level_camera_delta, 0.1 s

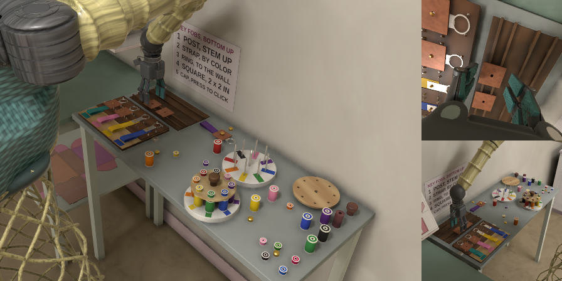R -164 854 1510, 0 100 -1, 73 0 68, 65. Base. Camera 905, 4 57 82, 100 -7 0

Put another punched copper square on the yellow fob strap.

R499517499500499500500 B500500500
